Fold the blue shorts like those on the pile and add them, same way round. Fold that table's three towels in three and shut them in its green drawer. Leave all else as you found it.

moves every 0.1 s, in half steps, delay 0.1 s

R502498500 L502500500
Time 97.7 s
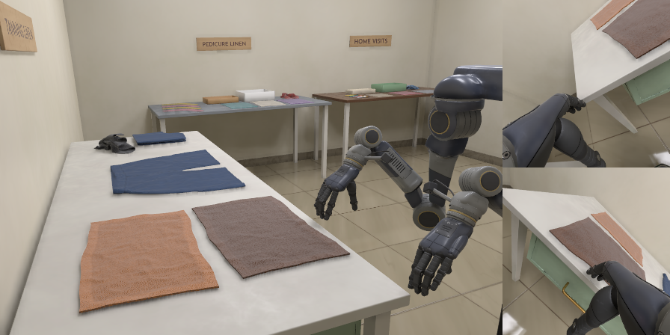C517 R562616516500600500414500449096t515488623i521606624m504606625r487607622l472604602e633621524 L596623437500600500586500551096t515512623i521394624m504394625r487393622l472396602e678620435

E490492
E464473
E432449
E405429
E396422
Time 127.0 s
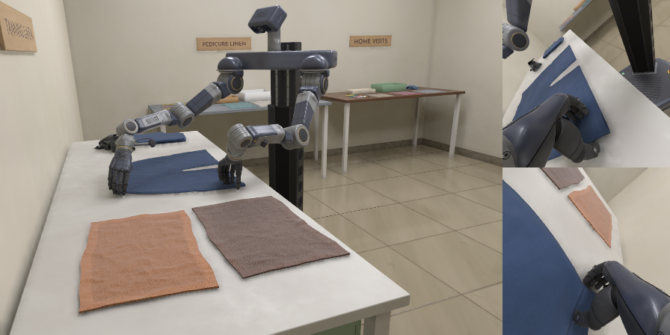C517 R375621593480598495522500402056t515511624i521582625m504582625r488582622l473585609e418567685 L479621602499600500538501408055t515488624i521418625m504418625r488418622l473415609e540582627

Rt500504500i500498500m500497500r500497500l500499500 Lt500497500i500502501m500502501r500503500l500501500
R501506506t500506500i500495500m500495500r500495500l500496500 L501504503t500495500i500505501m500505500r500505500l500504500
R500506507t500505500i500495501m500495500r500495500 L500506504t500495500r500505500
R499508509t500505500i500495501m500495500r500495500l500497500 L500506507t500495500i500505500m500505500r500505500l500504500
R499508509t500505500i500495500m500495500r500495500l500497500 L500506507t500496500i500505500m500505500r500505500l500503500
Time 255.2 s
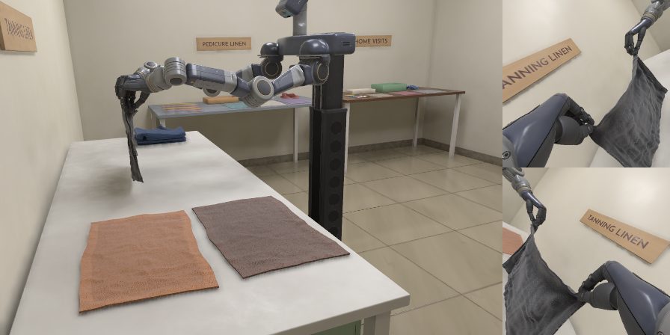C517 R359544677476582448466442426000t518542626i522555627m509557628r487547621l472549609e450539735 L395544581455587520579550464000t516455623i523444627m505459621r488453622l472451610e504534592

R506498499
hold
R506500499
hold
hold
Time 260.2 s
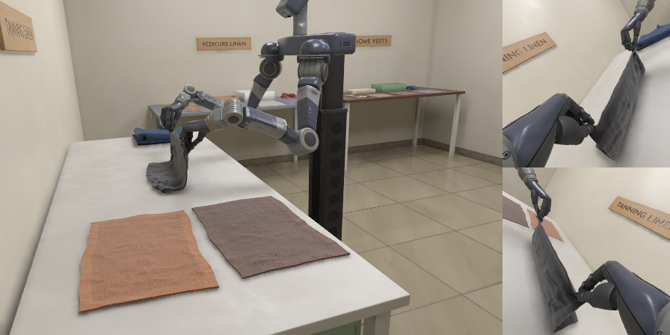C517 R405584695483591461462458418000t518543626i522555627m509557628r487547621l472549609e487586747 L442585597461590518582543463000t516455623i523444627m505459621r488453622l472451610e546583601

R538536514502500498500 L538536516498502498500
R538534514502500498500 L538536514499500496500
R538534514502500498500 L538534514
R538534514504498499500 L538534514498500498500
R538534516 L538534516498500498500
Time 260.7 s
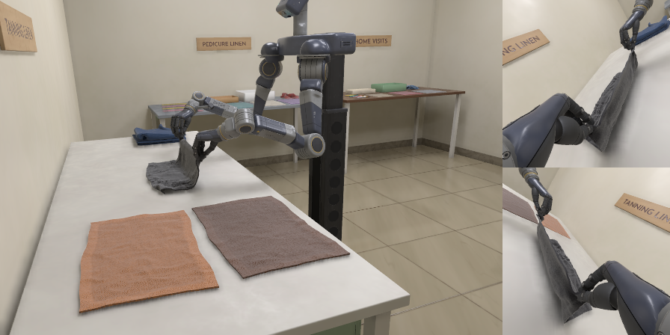C517 R415594699484592464462460416000t518543626i522555627m509557628r487547621l472549609e499591746 L452595601463592517583540462000t516455623i523444627m505459621r488453622l472451610e554589611

R540536514502500498500 L538534514499500496500
R540536514503500496500 L538536514
R538536514504500499500 L538536514498502498500
R536536514504500499500 L538536514496502497500
R538536514 L538536514497500495500
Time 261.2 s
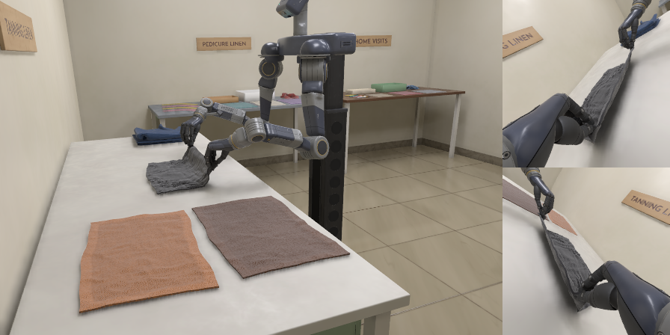C517 R426605702485593466462463415000t518543626i522555627m509557628r487547621l472549609e511594744 L462605605466593516584538461000t516455623i523444627m505459621r488453622l472451610e560593624

R538536516502500498500 L538536514
R538534516502500498500 L540534514
R539530516504500499500 L542530515498500498500
R541528517 L542528515499500496500
R543524517 L544524515
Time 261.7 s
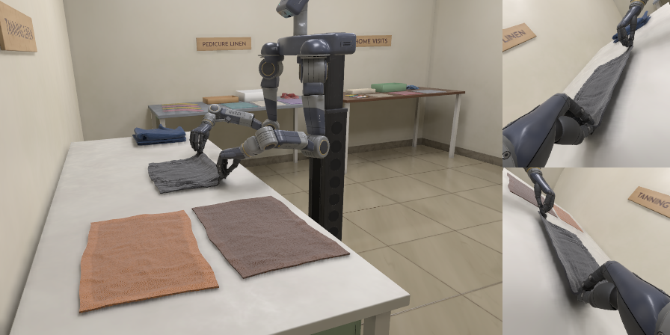C517 R436614707486594468461465415000t518543626i522555627m509557628r487547621l472549609e524595740 L473614609468594515585535461000t516455623i523444627m505459621r488453622l472451610e562595640

R543522517 L546522516
R538516516 L538516514
R528510512 L527510510
R515506505 L516506503
hold
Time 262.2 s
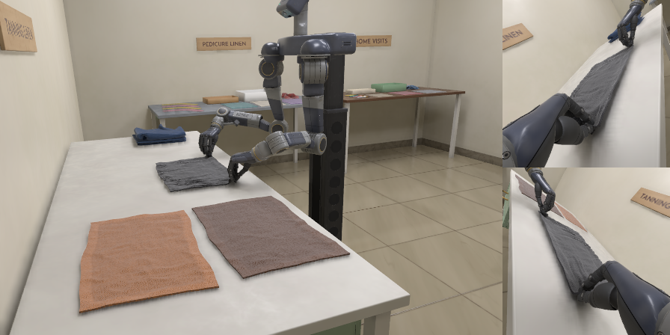C517 R445618710486594468461465415000t518543626i522555627m509557628r487547621l472549609e532595736 L482618612468594515585535461000t516454623i523444627m505459621r488453622l472451610e562594651

hold
L500498500
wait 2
Rt504546473 Lt505463478i495532485
Rt502533484i497482492m495488493r500506501l499506501 Lt503476487i496522491m500496501r499494501l499494501
Rt498503496i499501497m495503497r499514501l498513501 Lt501501498i498502497m499485503r499485501l498485501
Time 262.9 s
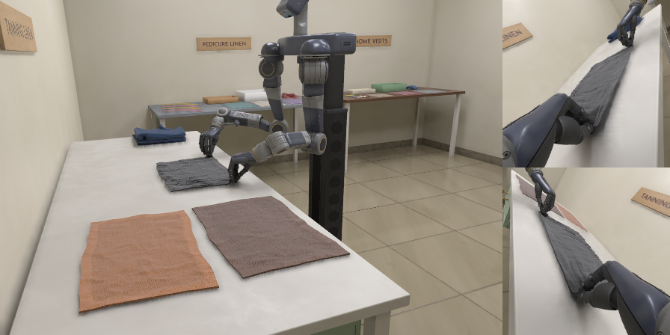C517 R445618710486594469461466414000t517543626i521555627m508558628r487548622l472550609e532595736 L482618612469594515585535461000t516454623i523443627m505458622r487452622l472450610e562594650

Rt498481499i500514498m497512498r499521500l499520501 Lt499522501i498487499m499475503r499478500l499478500
Rt500478499i503516499m499514498r500515500l501519499 Lt499527502i497489498r500484500l500484500
Rt500477499i501515499m499512499r501509499l502512499 Lt499529502i497485497r501491499l501492499
Rt500490500i500506501m499505500r501507500l501506499 Lt500511500i499493499m500491501r501495499l502495499
Rt500498500i500501500m500501500 Lt500501500i500497500
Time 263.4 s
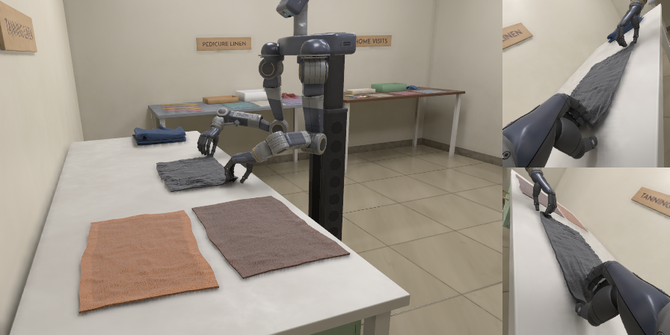C517 R445618710486594469461466414037t515521624i521573625m504572625r487568622l472573609e532595736 L482618611469594515585535461036t515481624i520428625m504433625r487430622l472429610e562594650

Rl500501500
Rt500502500i500499500m500499500r500501500
Li500501500
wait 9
R500500502 L502500498
R498500502 L503500496
hold
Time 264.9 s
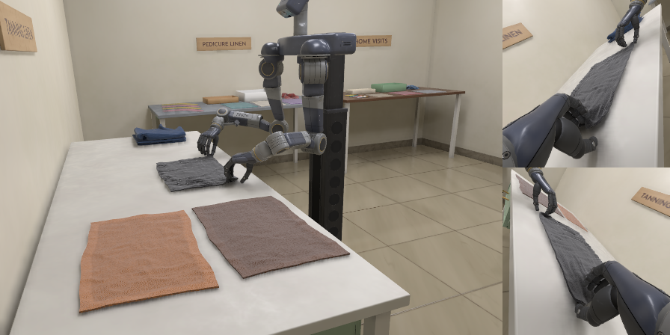C517 R444618710486594469461466414034t515522624i521572625m504571625r487572622l472574609e531595737 L482618611469594515585535461034t515478624i521429625m504429625r488428621l473427609e562595650

hold
hold
R507492508 L509492498
R511482517 L515482495
R510472519502500498500 L518472493498500500500
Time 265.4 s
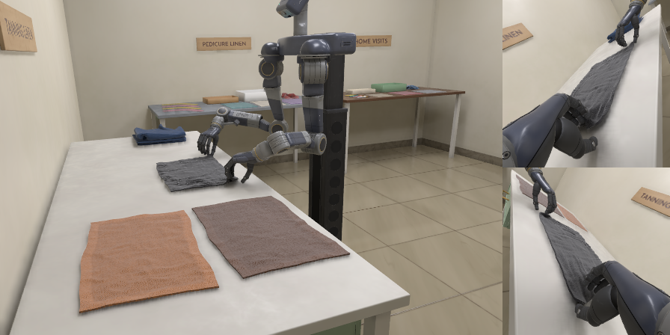C517 R445616712486594469461466414034t515522624i521572625m504571625r487572622l472574609e531595736 L483617610469594515585535461034t515478624i521429625m504429625r488428621l473427609e562595650

R509464516 L515464495498500498500
R504460511504500499500 L509458496497500493500
R499458504507500497500 L503456496496500491500
R496456499509500496500 L498456498496500491500
R494454499509500496500 L495456497496500491500
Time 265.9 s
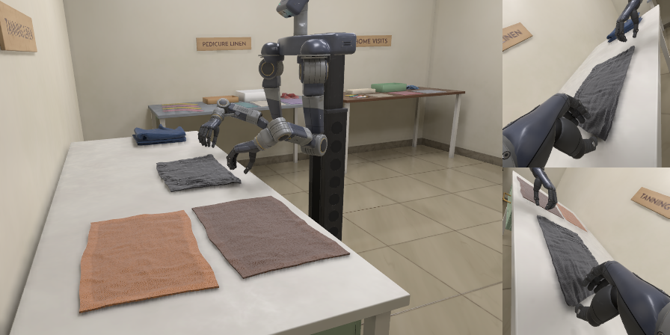C517 R445606714488596474460471413034t515522624i521572625m504571625r487572622l472574609e526595738 L485606609474596511587528460034t515478624i521429625m504429625r488428621l473427609e562595644

R491452496509500496500 L490452498496500491500
R487452493509500496500 L486452497497500493500e500496433
R487460493507500495500 L485460495497500495500
R489470496 L489472494499500496500
R494484499 L494484499
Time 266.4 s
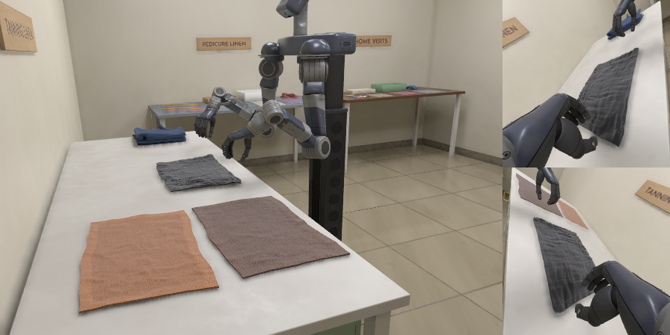C517 R442595713492598481459479411034t515522624i521572625m504571625r487572622l472574609e515595743 L481595607481598509589521459034t515478624i521429625m504429625r488428621l473427609e562594628

R500494500502500500500
hold
hold
B500499501
B504494508
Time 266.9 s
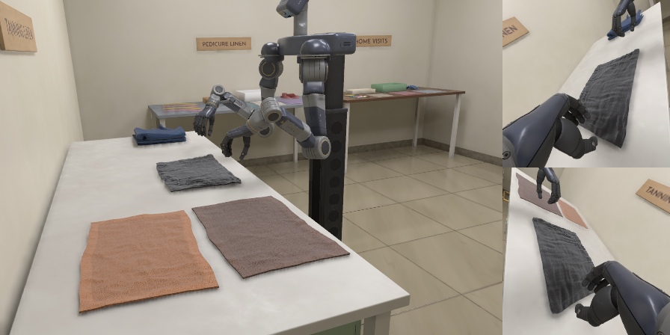C517 R442594713492598482460480411034t515522624i521572625m504571625r487572622l472574609e514595743 L481594607481598509589521459034t515478624i521429625m504429625r488428621l473427609e562594627

B510485522
R497502503 B517475538
B523466552
L494498507498500499500 B528459561
L497500503 B531455567
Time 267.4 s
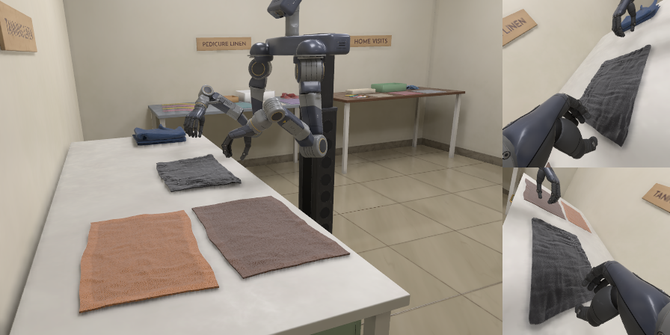C517 R426594704495598480474480406034t515522624i521572625m504571625r487572622l472574609e493595745 L481594606480598505594521474034t515478624i521429625m504429625r488428621l473427609e558594638

B532454569
B531456568
B528460563
B524466553
B518473540
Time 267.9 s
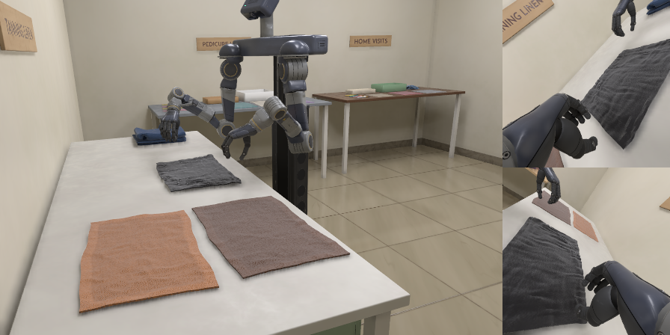C517 R403595686500598480497480402034t515522624i521572625m504571625r487572622l472574609e459595742 L481594604479598500598521497034t515478624i521429625m504429625r488428621l473427609e548594654

B511483526
L507498500 B504493511
hold
hold
hold
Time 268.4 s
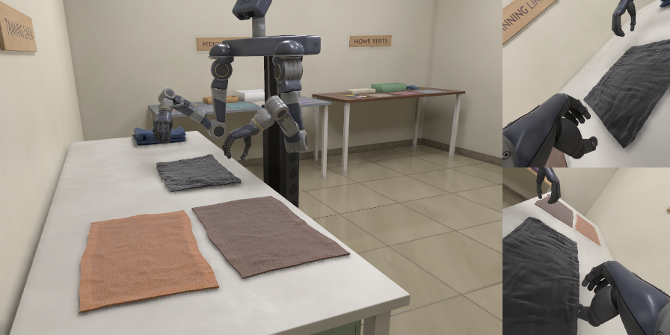C517 R401594682500598480502480402034t515522624i521572625m504571625r487572622l472574609e453595740 L482594604479598499598521502034t515478624i521429625m504429625r488428621l473427609e546594657

hold
hold
hold
hold
hold
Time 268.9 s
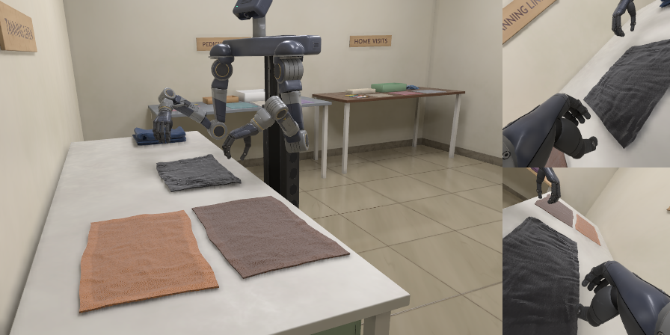C517 R400594682501598480502480402034t515522624i521572625m504571625r487572622l472574609e453595740 L482594604479598499598521502034t515478624i521429625m504429625r488428621l473427609e546594657

R507500485502498501500t500499500i500501500m500501500r500501500l500501500 L500500503498506499500t500501500i500499500m500499500r500499500l500499500
R512500464502496501500 L499500504498514499500
R518500443503494502500 L499500504498524496500
R522500429505492504500 L498500506498530496500
R527502422504492501500 L498502506498532496500
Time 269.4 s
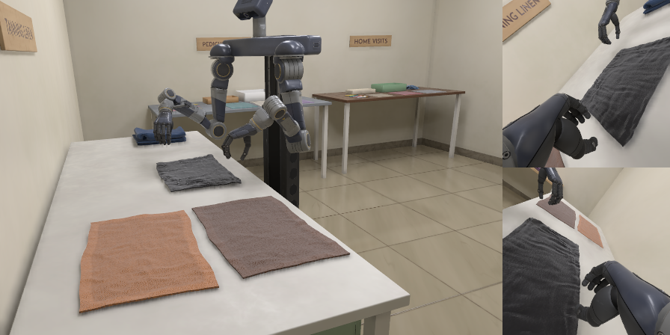C517 R404595670500598483507483402036t515521624i521572625m504572625r487573622l472575609e449594739 L481595605482598501597518486036t515479624i521428625m504428625r488427621l473426609e547593651

R527502422504492501500 L497504508496532495500
R527504422505492504500 L497504508496532495500
R527504422504492505500 L498504509496532495500
R526506424503490502500 L500506507496532495500
R524506423503490502500 L497506508498532496500
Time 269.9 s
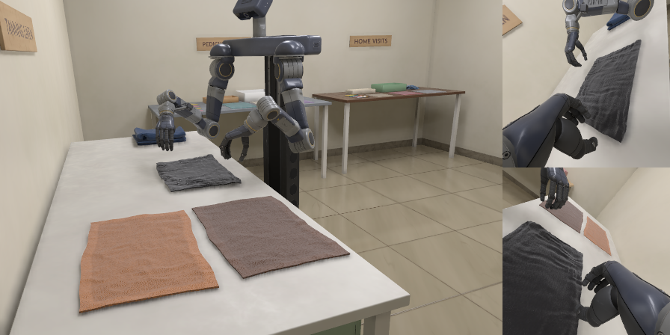C517 R411596648499599488515488402036t515521624i521573625m504572625r487573622l472575609e440591732 L481596607487599503589513456036t515479624i521428625m504428625r488427621l473426609e549589640

R524506423503492502500 L497506508498532496500
R527508422503492502500 L497508508495532496500
R526508424503492502500 L498510509495530496500e508480463
R526510424503492502500 L497510510496530495500e514474458
R526512424503492502500 L498512509498532496500e513472457
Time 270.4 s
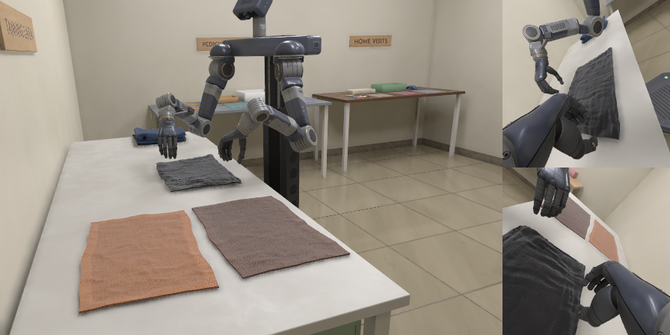C517 R418599627498600492524493403036t515521624i521573625m504572625r487573622l472575609e432585719 L480599608493600503572507431036t515479624i521428625m504428625r488427621l473426609e550584631

R526516424503492502500 L497516508498532496500e509472459
R524522423503492502500 L497522508496532495500e508472460
R524524423503492502500 L496524509496532495500e504472462
R526526424503490502500 L497526510498532496500e501470463
R525526428503490502500 L498528509498530496500e498472466
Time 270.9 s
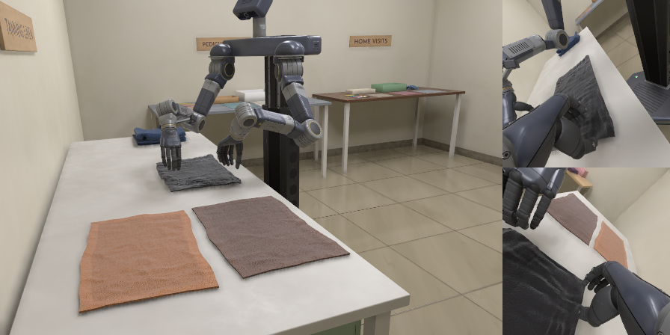C517 R424605605496600497532498405036t515521624i521573625m504572625r487573622l472575609e428576703 L479605610498600502548503412036t515479624i521428625m504428625r488427621l473426609e552577620

R519522442502494504500 L500524507497524498500e494480475
R514516458500496503500 L498516506497518498500
R507508480
hold
L500498503500500500500
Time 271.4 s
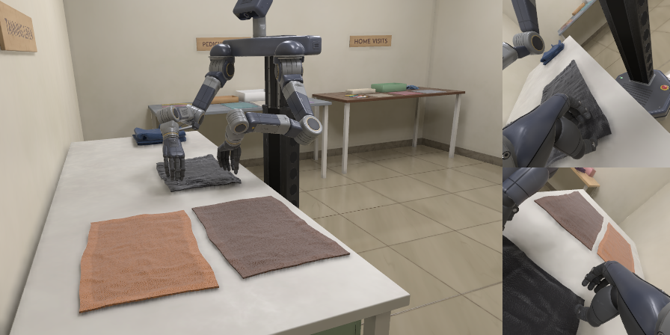C517 R428609595495600498535500406036t515521624i521573625m504572625r487573622l472575609e430570694 L479609611500600500535500406036t515479624i521428625m504428625r488427621l473426609e551574617

hold
hold
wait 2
L499498504
hold
hold
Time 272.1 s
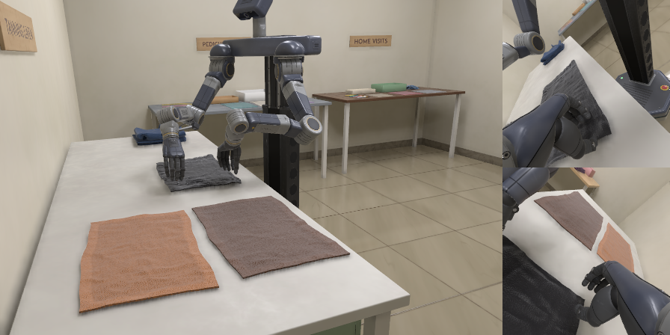C517 R428609595495600498535500406036t515521624i521573625m504572625r487573622l472575609e430570695 L479609611500600501535500406036t515479624i521428625m504428625r488427621l473426609e551574617

hold
R498506503 L499506504
R498514503 L499514504
R498522503 L499524504
R500528503 L499530504
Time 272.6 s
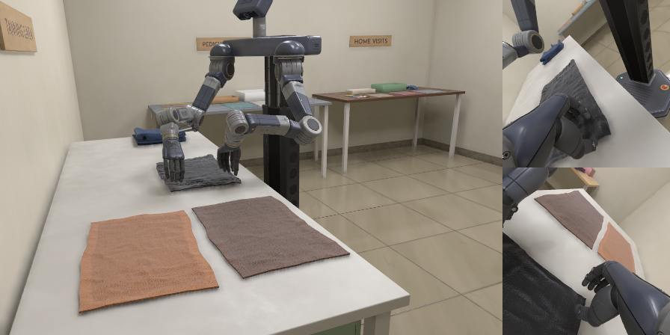C517 R427612595495600498535500406036t515521624i521573625m504572625r487573622l472575609e430570695 L478612611500600501535500406036t515479624i521428625m504428625r488427621l473426609e551575618

R500532503 L499532504497500500500
R500530503 L500530503
R500524503 L500524503
R500518503 L500516503
R500508503 L500508503
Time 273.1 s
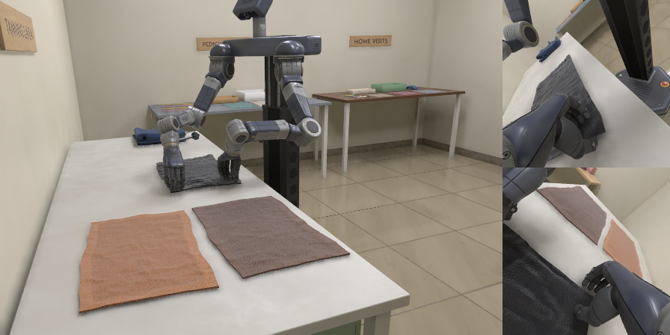C517 R427620595495600498535500406036t515521624i521573625m504572625r487573622l472575609e431571695 L478620611500600499535499406036t515479624i521428625m504428625r488427621l473426609e551577620

hold
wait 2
R500500503 L500500503
R500502503
L500502503
L500502503m501499500
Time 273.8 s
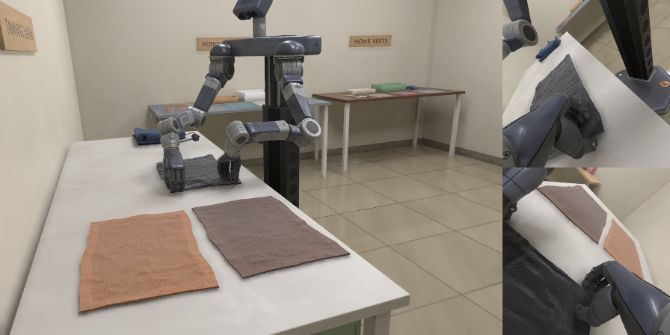C517 R427621595495600498535500406036t515521624i521573625m504572625r487573622l472575609e432572695 L478621611500600499535500406036t515479624i521428625m504428625r488427621l473426609e551577621

R500502503 L500502503
hold
R500502503 L500502503
R500504503
L500504503
hold
R499504504t500500501 Lm499498501
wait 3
L499502502i500499501
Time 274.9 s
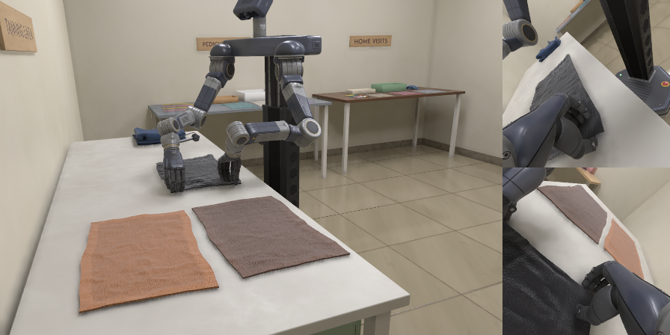C517 R427621595495600498535500406036t515522625i521573625m504572625r487573622l472575609e432571695 L478621612500600500535500406036t515479624i521428626m504428625r488427621l473426609e551577621

Rt500499500 Li500498501
Lm500498501
hold
Rt500506500i500495500m500495500r500495500l500495500 Lt500495500i500506500m500504501r500505500l500505500
R498506506 L498502506m500505500
R498506509i500495500m500495500r500495500l500495500 L497502508t500495500i500507500m500505500l500505500
R497506510t500506500i500494500m500495500r500494500l500495500 L498504506t500495500i500507500m500506500r500505500l500505500
R498506509t500506500i500494500m500495500r500495500l500495500 L498504506t500496500i500507500m500505500l500505500
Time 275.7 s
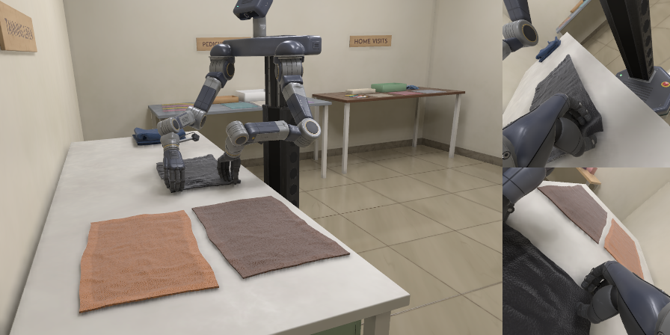C517 R427621596495600498535500406025t515527625i521567626m504567625r487567622l472569609e431572696 L478621613500600500535500406024t515473624i521435626m504434625r488433621l473432609e550577621

R498504509t500505500i500494500m500495500r500494500l500495500 L498504506t500496500i500507499m500505500r500505500l500505500
R497506508t500506500i500494500m500495500r500494500l501495500 L498504506t500496500i500508499m500505500r500505500l500505500
R497506508500500497500t501506500i500494500m500495500r500494500l501495500 L498504506t500496500i500507499m500505500r500505500l500505500
R497506510t500506500i500494500m500495500r500494500l500495500 L500504507t500495500m500505500r500505500l500505500
R497506510t500507499i500494499m500495500r500494500l500495500 L501504506t500495500i500505500m500504500r500505500l500505500
